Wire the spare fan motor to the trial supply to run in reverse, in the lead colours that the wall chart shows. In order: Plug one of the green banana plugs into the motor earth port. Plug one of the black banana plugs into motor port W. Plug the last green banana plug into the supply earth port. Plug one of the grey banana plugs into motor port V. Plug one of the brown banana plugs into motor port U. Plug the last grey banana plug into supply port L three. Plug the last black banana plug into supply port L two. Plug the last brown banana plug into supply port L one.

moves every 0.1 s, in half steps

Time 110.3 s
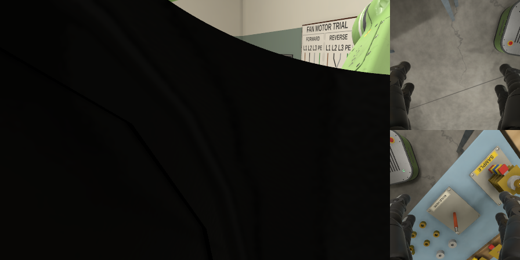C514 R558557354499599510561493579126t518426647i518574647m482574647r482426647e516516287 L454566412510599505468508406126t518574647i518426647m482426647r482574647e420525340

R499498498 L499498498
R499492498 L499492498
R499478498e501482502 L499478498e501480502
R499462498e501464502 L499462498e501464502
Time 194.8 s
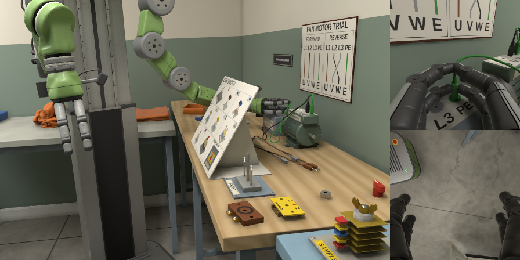C514 R436545424510599496537493407126t518426647i518574647m482574647r482426647e401504495 L597563598589498454454504411000t519501646i518493647m482490645r482510645e483529594

hold
L499532498
L499516498
L499502498
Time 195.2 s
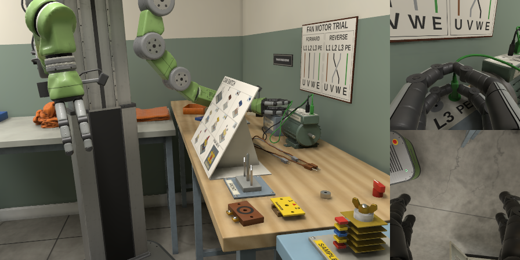C514 R436545424509599496537493407126t518426647i518574647m482574647r482426647e402504495 L597563598589499454454503411000t519501646i518493647m482490645r482510645e483529594

L500500500
hold
hold
hold
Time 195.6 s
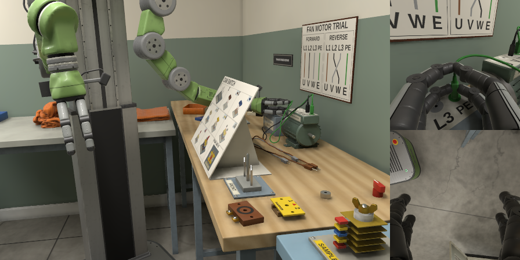C514 R437545424509599496537493407126t518426647i518574647m482574647r482426647e402504495 L597563598589500454454503411000t519501646i518493647m482490645r482510645e481529594

L498502501
Lt499493493i500523485m500516490r500484490
Lt499524502i500488500m500491498r500509498
Lt499538507i500477506r500509498
Lt500538506i500477506m500490498r500510498
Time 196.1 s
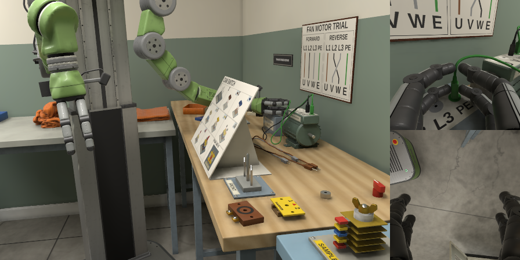C514 R437545424509600496537493407126t518426647i518574647m482574647r482426647e401504495 L597564598589500454454502411017t518520648i518487647m482485643r482515643e482529594

Lt500538500i500476504m500489501r500510501
Lt500532495i500478501m500496503r500504503
Li500478499m500500503r500500503
Li500479498m500503502r500497502
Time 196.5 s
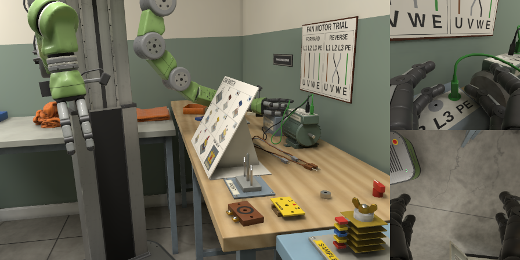C514 R437545425509600496537493407126t518426647i518574647m482574647r482426647e401504495 L597564598589500454454502411089t518563648i518458652m482477645r482523646e481529594

Li500482497m500503501
Li500482496
Li500487496
hold
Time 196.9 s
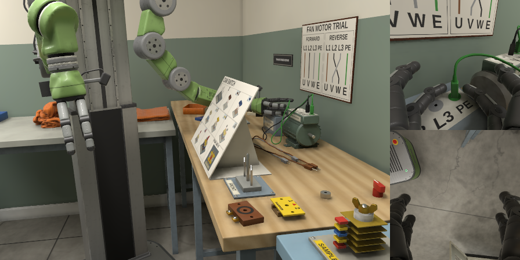C514 R437545425509600496537493407126t518426647i518574647m482574647r482426647e401504495 L597564598589500454454502411113t518567647i518438648m482480646r482520646e481529594

hold
hold
L482496509t500491500i500503500m500502500r500498500
L466492518t500481499i500508500m500503500r500496500
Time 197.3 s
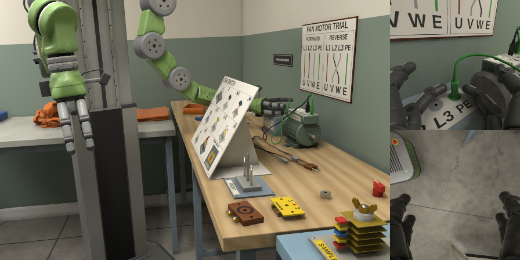C514 R437545425509600496537493407126t518426647i518574647m482574647r482426647e401504495 L596564599589500454454502411114t518565647i518435647m482480646r482520646e481529593

L450488527t500478499i500512500m500503500
L449480528502502499500t500482499i500512500
L482452513511512502500t500486500i500512500
L524420492524522505500t500487500i500512500
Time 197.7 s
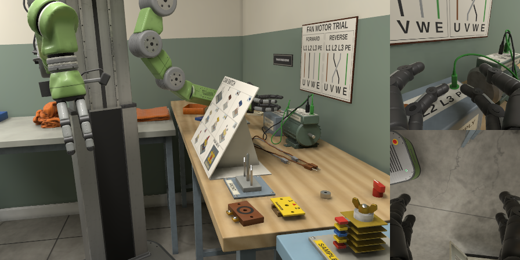C514 R437545425509600496537493407126t518426647i518574647m482574647r482426647e401504495 L588561603588501453453503412080t518543646i518447647m482483646r482516646e476528592

L544404465535528504500t500488500i500512500e532464516
Re500498500 L541406440541532502500t500488500i500512500e533462511
L530416423545534497500t500489500i500512500
L519430414547532493500t500489500i500512500
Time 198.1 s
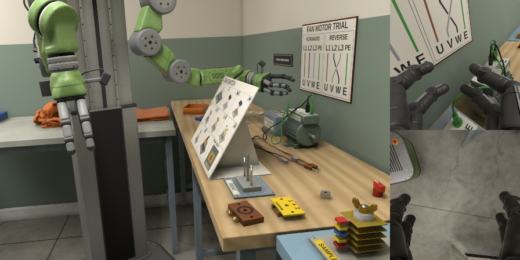C514 R437545425509600496537493407126t518426647i518574647m482574647r482426647e401503495 L596542594577518438436524427051t518528646i518461647m482483646r482516646e482521594

L510440408547530490500t500493500i500512500
L506450406546528488500t500496500i500512500
L504460408548526487500t500497500i500512500
L503466409548524484500t500499500i500502500m500501500r500499500
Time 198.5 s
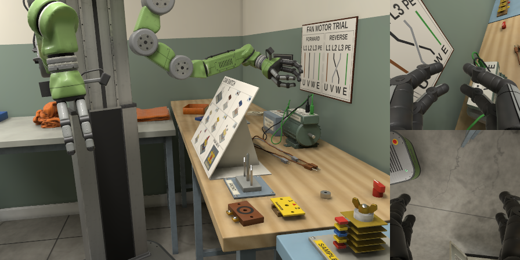C514 R437545424509600496537493407126t518426647i518574647m482574647r482426647e401503495 L598530571564538433425552459026t518518646i518476647m482483646r482516646e485517591

L501472410548524484500t500492498i500509497m500513496r500488496
L499476411548522484500t500499500i500502500m500500501r500500501
L499482414549520486500i500504501m500498501
L497486415551520485500i500502501r500506502
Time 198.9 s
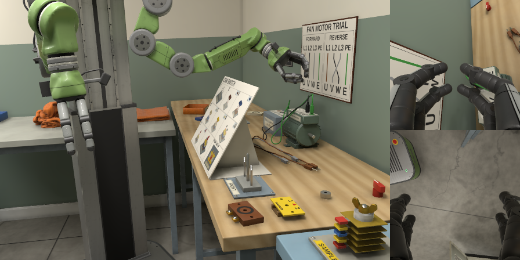C514 R437545425509600496537493407126t518426647i518574647m482574647r482426647e401503495 L599526555559553439428568489017t518514646i518481646m482488645r482511645e488514587

L497490418550520483500
L496492421550518483500i500502500
L496496424551516485500r500501500
L497500425551516485500
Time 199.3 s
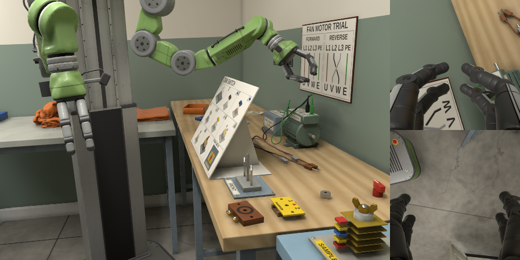C514 R437545424509600496537493407126t518426647i518574647m482574647r482426647e401503495 L599525536559568456438573529017t518516646i518483647m482484647r482516647e492512580

L497504428551516485500
L496508431551516485500
L497510432551514485500
L499512434553514484500
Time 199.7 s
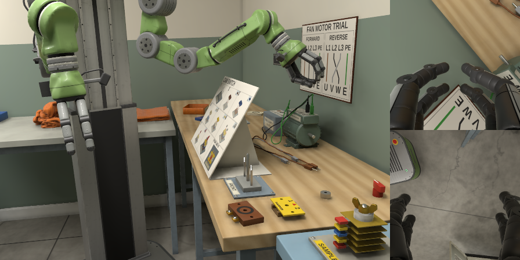C514 R437545424509600496537493407126t518426647i518574647m482574647r482426647e401503495 L599527521562574476451561562017t518516646i518484647m482484647r482516647e497510570

L499516438554512485500
L500518443552512487500
L501520444552512487500
L501524447552510487500
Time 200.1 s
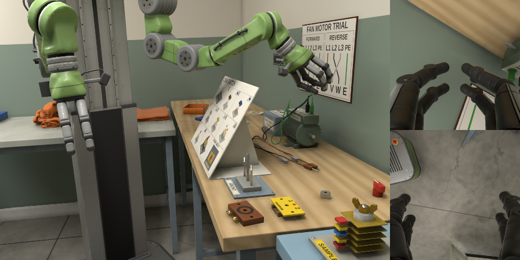C514 R437545424509600496537493407126t518426647i518574647m482574647r482426647e401503495 L600532508569573499463536585017t518516646i518484647m482484647r482516647e500507558

L503528450552510487500
L504530455552510487500
L504526465543508488500
L502522476531506492500
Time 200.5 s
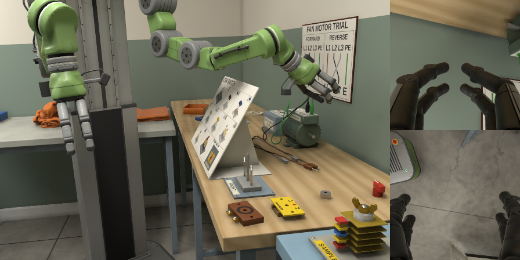C514 R437545424509600496537493407126t518426647i518574647m482574647r482426647e401503495 L601538499575563520471505595017t518516646i518484647m482484647r482516647e503504545

L502512489516504495500
L499502498506502498500
L498498504
hold
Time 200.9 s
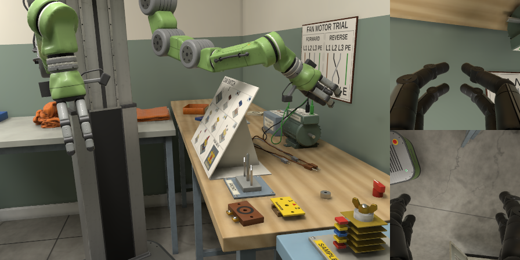C514 R437545424509600496537493407126t518426647i518574647m482574647r482426647e401503495 L601539497577559523472498596017t518516646i518484647m482484647r482516647e504504543

hold
hold
B498504500
B492515500
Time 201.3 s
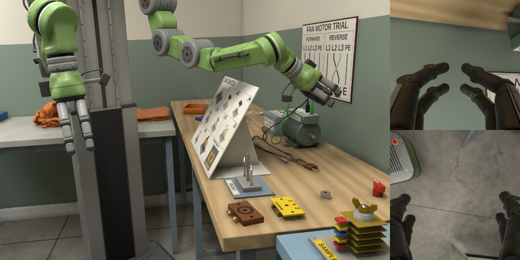C514 R437545424509599496537493407126t518426647i518574647m482574647r482426647e402503496 L601539498577559523472498596017t518516646i518484647m482484647r482516647e504504543

B484529500
B478539499
B477542499
B480537500
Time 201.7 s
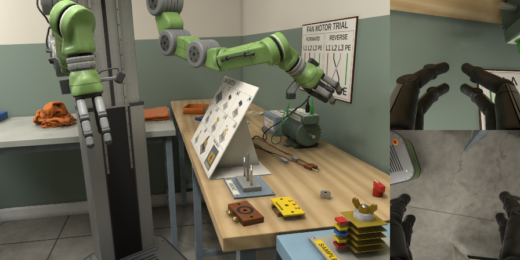C514 R444545439509599496537493407126t518426647i518574647m482574647r482426647e409503511 L609539512577559523472498596017t518516646i518484647m482484647r482516647e511504558

B487525500
hold
hold
hold
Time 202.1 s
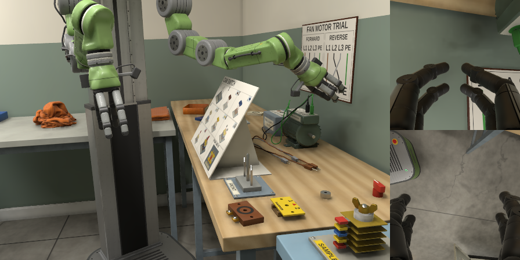C514 R449545447509600496537493407126t518426647i518574647m482574647r482426647e413503516 L614539520577560523473499596017t518516646i518484647m482484647r482516647e515504563

hold
hold
hold
hold
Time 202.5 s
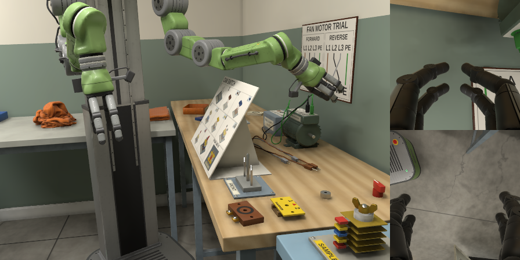C514 R447546444510599497536493407126t518426647i518574647m482574647r482426647e412503516 L612539516577559523473498596017t518516646i518484647m482484647r482516647e515504564

hold
hold
hold
L485494483507508500500
